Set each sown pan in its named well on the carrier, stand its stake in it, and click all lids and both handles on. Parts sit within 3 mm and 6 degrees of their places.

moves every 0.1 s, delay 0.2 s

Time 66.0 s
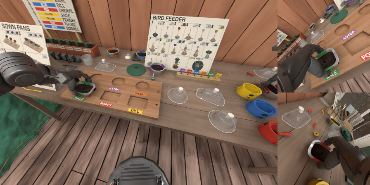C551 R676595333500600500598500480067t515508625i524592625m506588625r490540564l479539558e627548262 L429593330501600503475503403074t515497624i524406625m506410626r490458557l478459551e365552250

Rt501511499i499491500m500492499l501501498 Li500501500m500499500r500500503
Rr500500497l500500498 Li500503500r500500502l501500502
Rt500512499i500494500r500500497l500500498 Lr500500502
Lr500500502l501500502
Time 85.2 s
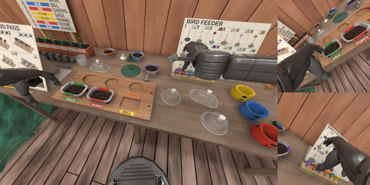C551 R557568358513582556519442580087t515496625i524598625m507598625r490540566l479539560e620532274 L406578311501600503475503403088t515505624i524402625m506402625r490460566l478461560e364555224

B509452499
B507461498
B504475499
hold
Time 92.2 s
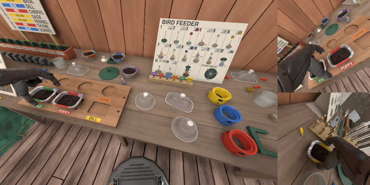C551 R704595309500600500599500488068t515503624i524587625m507585625r490540566l479539560e633550247 L405578311501600503475504403088t515505624i524402625m506402625r490460566l478461560e360555222

Rt501514501i499494501m499497500
Rt500511500r500500497l501501497
Rt500511500i499490500m500494500r500500497l501500497
Rm500495499r500500497
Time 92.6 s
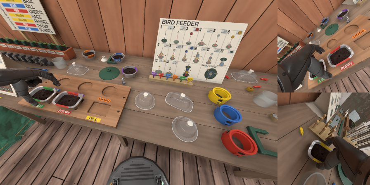C551 R704595309500600500599500488068t515506625i524589626m507587625r490540564l479539558e633550247 L405578311501600503475504403088t515505624i524402625m506402625r490460566l478461560e360555222

Rr500500497l500500498
Ri500492500r500500497l500500498
hold
R499491499t501511500m500497500r500501498l500501498
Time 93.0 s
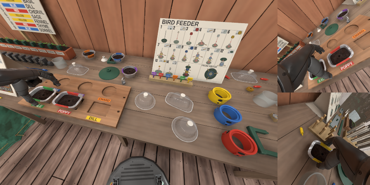C551 R704595309500600500599500488065t515506625i523587626m506585625r490540560l479539554e633550247 L405578311501600503475504403088t515505624i524402625m506402625r490460566l478461560e360555222

R499478499
R497462500
R493449500r499501499l500501499
R482450499
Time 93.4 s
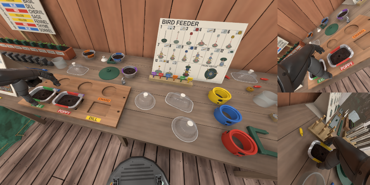C551 R704592309500600500599500488065t515506625i524587625m506585625r491541558l479540552e633549247 L405578311501600503475503403088t515505624i524402625m506402625r490460566l478461560e360555222

R465462498
R458478497r500501499l500501499
R460489497
R472496498
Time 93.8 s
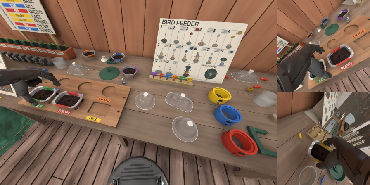C551 R697575309500600501599500488065t515506625i524587625m506585625r490541557l478541551e633547246 L405578311501600503475504403088t515505624i524402625m506402625r490460566l478461560e360555222

hold
hold
hold
hold
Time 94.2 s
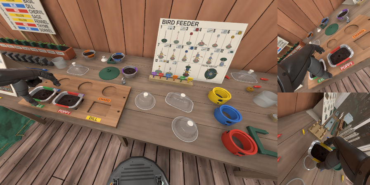C551 R686573309500600500599500488065t515506625i524587625m506585625r490542556l478542551e634549241 L405578311501600503475504403088t515505624i524402625m506402625r490460566l478461560e360555222

B500501499
B501508494
B504520485
B507534475
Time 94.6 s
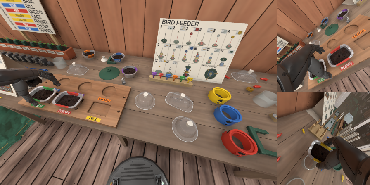C551 R686573309500600500599500488065t515506625i524587625m506585625r490542556l478542551e634549241 L405578311501600503475504403088t515505624i524402625m506402625r490460566l478461560e360555222

B509546466
B510555459
R498498500 B512560455
B513561455
